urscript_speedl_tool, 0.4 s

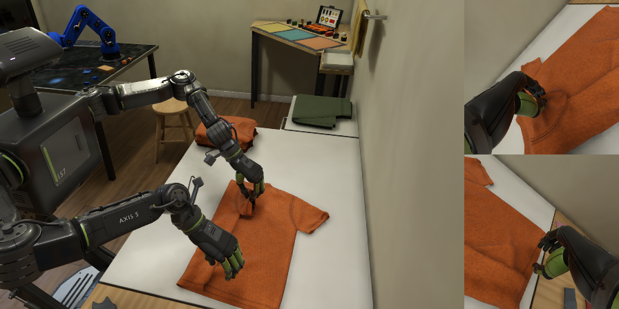R -37 683 537, 0 100 0, 95 0 -30, 35, tips 15 22 124, 21 72 125, 4 72 125, -13 73 122, -28 75 109. L 39 713 820, -1 100 0, -91 -1 42, 0, tips 16 -45 121, 21 -58 125, 4 -57 124, -13 -54 122, -28 -56 110. Base. Camera 776, -1 56 83, 100 2 0

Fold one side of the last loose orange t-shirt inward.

speedl(in_tool([0.000, 0.000, 0.000, 0.00, 0.00, 0.00]), a=5) # right
rq_move(161) # right
set_thumb([0.000, 0.000, 0.000]) # right
set_index([0.000, 0.000, 0.000]) # right
set_middle([0.000, 0.000, 0.000]) # right
set_ring([0.000, 0.000, 0.000]) # right
set_little([0.000, 0.000, 0.000]) # right
speedl(in_tool([-0.001, 0.010, -0.015, 0.00, 0.00, 0.00]), a=5) # left
rq_move(254) # left
set_thumb([0.000, 0.000, 0.000]) # left
set_index([0.000, 0.000, 0.000]) # left
set_middle([0.000, 0.000, 0.000]) # left
set_ring([0.000, 0.000, 0.000]) # left
set_little([0.000, 0.003, 0.000]) # left
set_base([0.000, 0.000, 0.000])
